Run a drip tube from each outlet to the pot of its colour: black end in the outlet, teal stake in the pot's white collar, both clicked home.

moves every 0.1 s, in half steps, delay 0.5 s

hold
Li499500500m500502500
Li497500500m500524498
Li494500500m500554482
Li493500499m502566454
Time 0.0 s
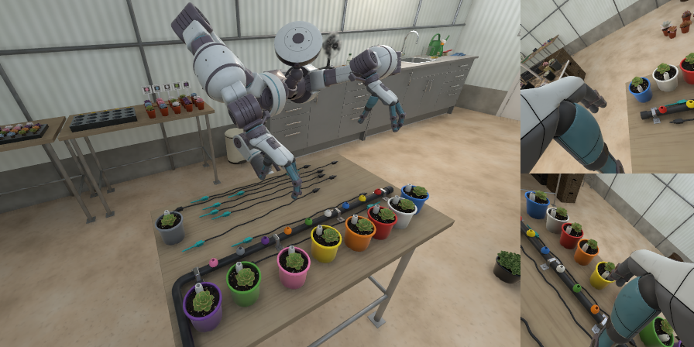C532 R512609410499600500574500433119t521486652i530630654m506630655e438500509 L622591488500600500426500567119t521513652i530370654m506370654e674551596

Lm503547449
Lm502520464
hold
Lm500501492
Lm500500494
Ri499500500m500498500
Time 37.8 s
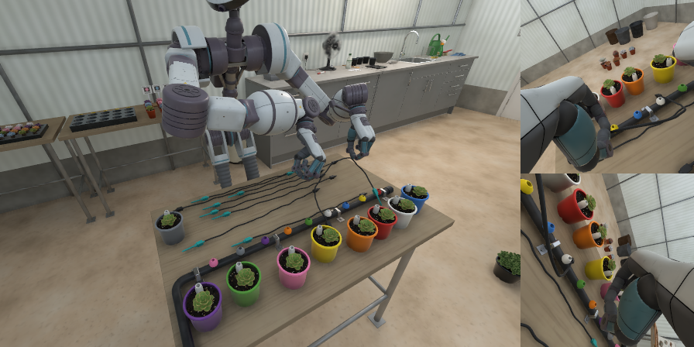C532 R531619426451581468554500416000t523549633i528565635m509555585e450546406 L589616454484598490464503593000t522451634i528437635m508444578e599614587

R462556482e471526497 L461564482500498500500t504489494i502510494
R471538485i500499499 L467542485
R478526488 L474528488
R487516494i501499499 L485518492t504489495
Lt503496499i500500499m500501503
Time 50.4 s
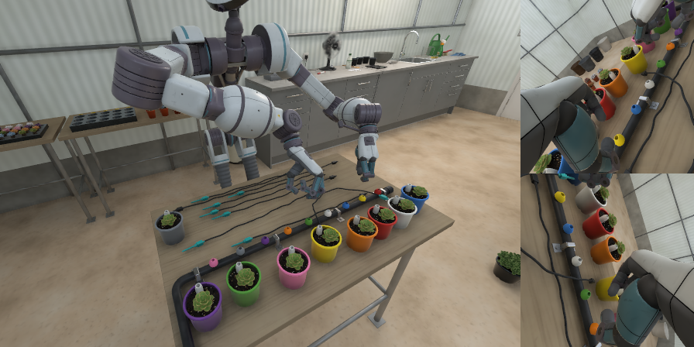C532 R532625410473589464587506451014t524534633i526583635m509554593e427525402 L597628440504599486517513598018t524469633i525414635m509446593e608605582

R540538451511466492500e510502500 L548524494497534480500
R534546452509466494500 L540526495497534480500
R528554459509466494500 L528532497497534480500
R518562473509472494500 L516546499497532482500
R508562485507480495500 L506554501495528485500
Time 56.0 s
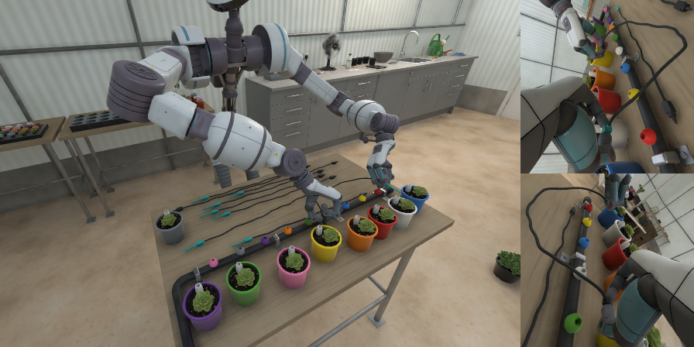C532 R549639397506596474600495505000t525542634i528570636m509554581e423532402 L618631434534582454574507567000t522459633i527431636m509446585e612600586

R517494519522524488500 L536452506508476533500m500499498
R524496522522524488500 L527468504508476533500
R528496522524524488500 L522478500507476531500
R531498527524524488500 L516490499507478531500
R531498529522524488500 L514494498506476534500
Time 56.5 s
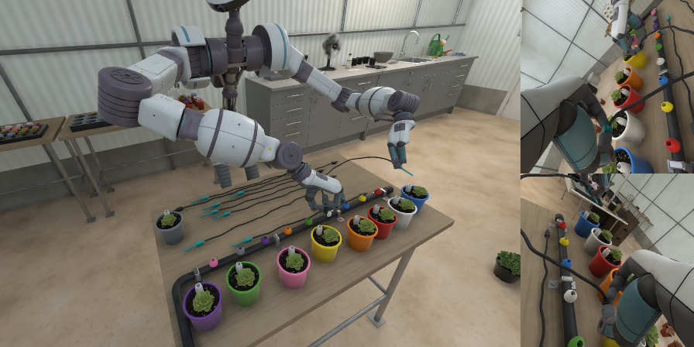C532 R551632400513599492597486482000t525542634i528570636m509555579e415535402 L626612436517592465553521582000t522459633i527431636m509445580e617594582

R534498531522524488500 L512498498506476534500
R536498531522526486500e507562515 L514502498508476533500
R538500532522526486500e511564516 L513506496508476533500
R538500532522524488500e511566518 L515506493507476531500
R536504532522524488500e514568520 L515512491507476531500
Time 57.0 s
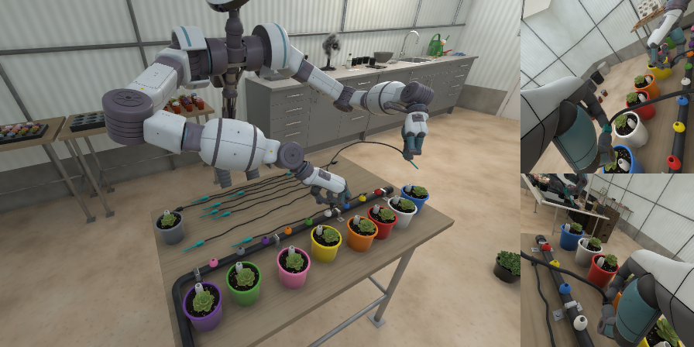C532 R558631407523597509589483459000t525542634i528570636m509555579e413548404 L631606437495596473529527592001t522459633i527431636m509444578e618592579

R535500529522524488500e512566522 L520508488507476531500
R531502529522524488500e511566527 L520512488508476533500
R529504528524524486500e509568529 L520512488508476533500
R524506522522524486500 L518514489506476534500
R519510519522524488500 L516516489507476531500t508472484
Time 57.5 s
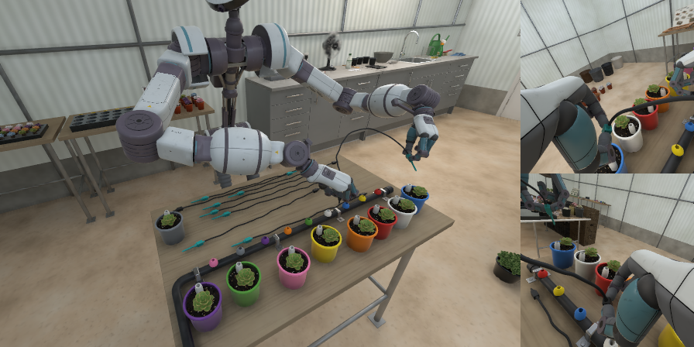C532 R568631415536591521576484437000t525542634i528570636m509555579e415564407 L634607436473593476501525597001t522459633i527431636m509444578e617593577

R512514512522524488500 L513516492507476531500
R505522507522526488500 L510518496507476531500
R498530502519522491500 L504526501505478530500
R498532502513514492500 L502532502504482522500
R500524500505506495500 L500530502502490514500
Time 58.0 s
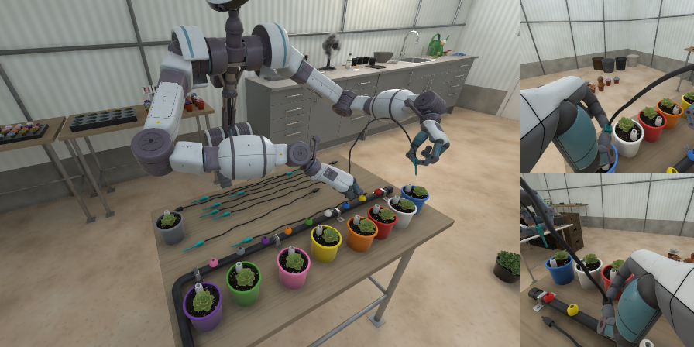C532 R576631422551581529560491420000t525542634i528570636m509555579e418580414 L637609433451583474474514596001t522459633i527431636m509444578e616596573

L500518500503496506500
R502502500
hold
hold
hold
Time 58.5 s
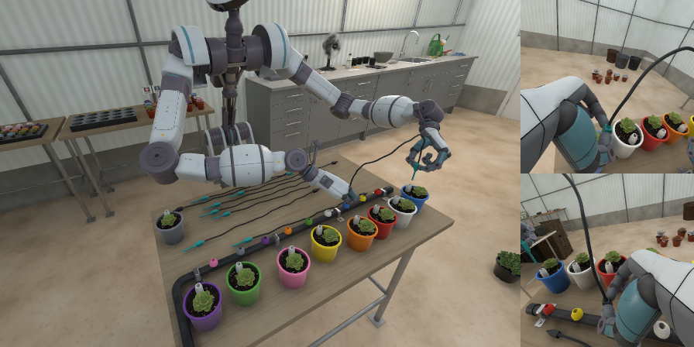C532 R577637423563571532545500411000t525542634i528570636m509555579e416595422 L639615432438572469456501590001t522459634i527431636m509444578e614599573

hold
hold
L500498500
hold
hold
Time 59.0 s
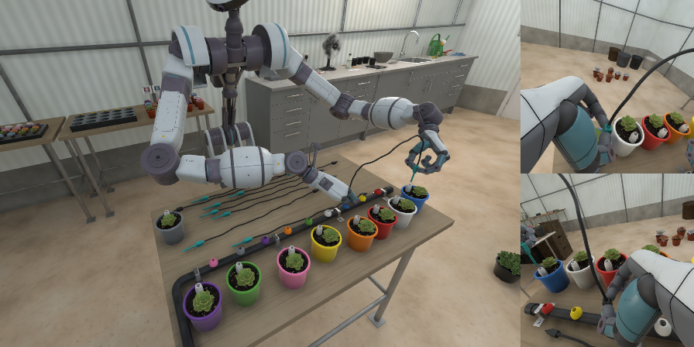C532 R577638423563571532545500411000t525542634i528570636m509555579e416596423 L639616432437571469455499589001t522459634i527431636m509444578e613600573

hold
hold
L500502500
R500504500502500498500e498498498 L500506500496500503500
R500508500505500495500 L500510500495500505500
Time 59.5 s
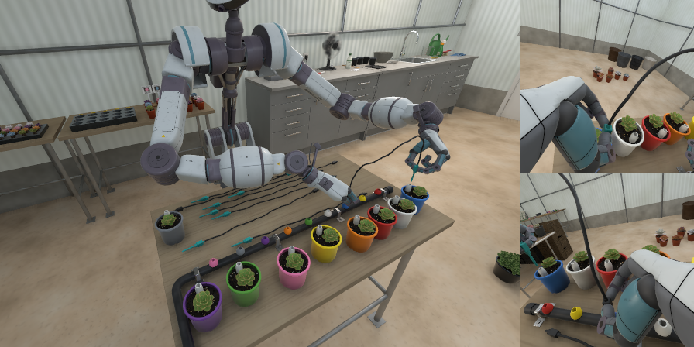C532 R577638423563571532545500411000t525542634i528570636m509555579e416596423 L639616432437571469455499589001t522459634i527431636m509444578e613600573

R500510500 L498514500495500505500
R500506500504500497500 L500512500t509472483
L500512500
R500504498 L500510500
L500512498
R500506500 L500512498
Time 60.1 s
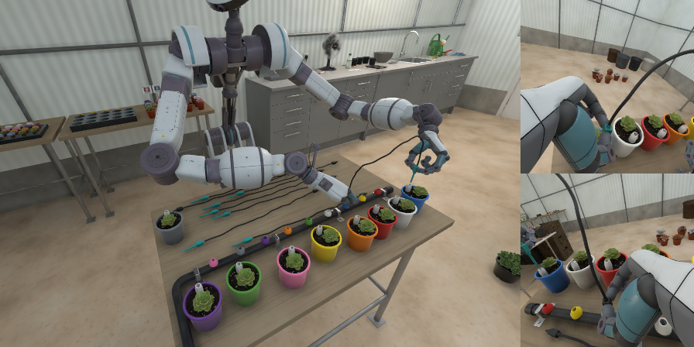C532 R577639423564569533545500411000t525542634i528570636m509555579e416596423 L639617432436569468455500589001t522459634i527431636m509444578e612601573

R500506502 L498514500
R500508500 L498512502
R500506500 L498512502
R500508500 L500510500
L500512500
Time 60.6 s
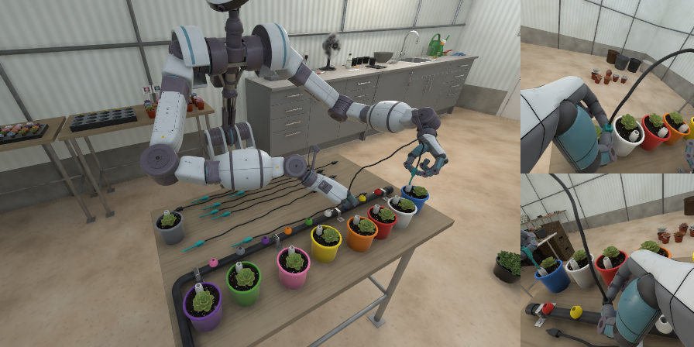C532 R577640423565568534545501411000t525542634i528570636m509555579e416597424 L639620432435568467455501589001t524459634i527431636m509444578e611603573

R500508500 L500506500
L500504500
hold
hold
hold
